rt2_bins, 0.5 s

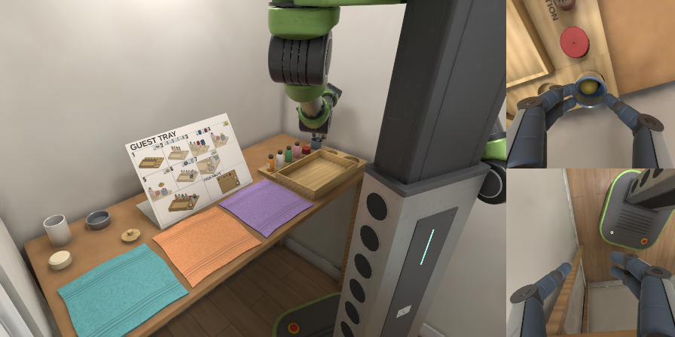R 168 -298 -13, 0 0 -100, -34 94 0, 55, tips 0 -37 146, 12 36 147, -12 36 147. L 616 -213 81, 0 0 -100, 100 -3 0, 38, tips 0 27 145, 12 -28 147, -12 -28 146. Base. Camera -519 574 677, 81 -32 -50, -38 -93 -2

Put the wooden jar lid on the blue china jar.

0 128 128 128 128 128 128 143 128 128 128 128 128 128 128 128 128 121 137 166 128 128 131 183 128 130 129 128 128 128 128 129 129 128 128 128
